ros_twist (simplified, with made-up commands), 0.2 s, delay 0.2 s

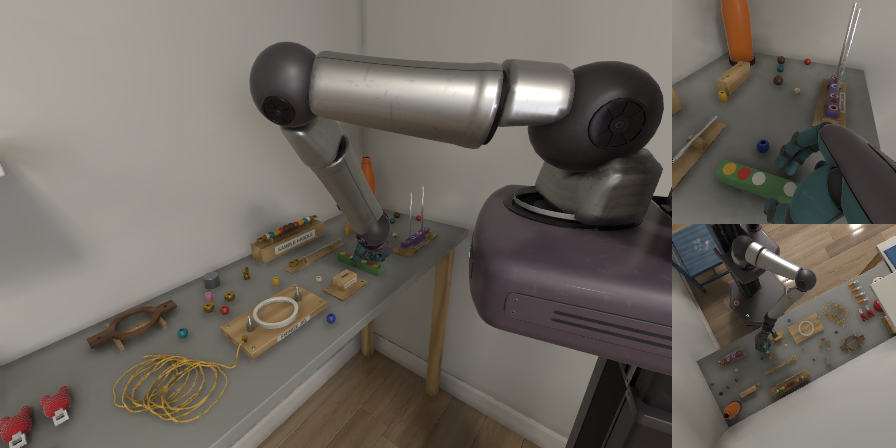R 462 -249 33, 53 -13 -84, -24 -97 0, 34, tips 15 22 124, 23 72 125, 6 71 125, -10 40 66, -22 39 60. Base. Camera 132 458 468, 46 -80 -39, -88 -48 -5

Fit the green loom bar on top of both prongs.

twist: {linear: {x: 0.001, y: 0.000, z: -0.002}, angular: {x: 0.00, y: 0.00, z: 0.02}}
gripper: {position: 0.034}
thumb: {thumb_x: 0.000, thumb_y: 0.000, thumb_z: 0.000}
index: {index_x: 0.000, index_y: 0.000, index_z: 0.000}
middle: {middle_x: 0.000, middle_y: 0.000, middle_z: 0.000}
ring: {ring_x: 0.000, ring_y: 0.000, ring_z: 0.000}
little: {little_x: 0.000, little_y: 0.000, little_z: 0.000}
cmd_vel: {linear: {x: 0.000, y: 0.000}, angular: {z: 0.00}}
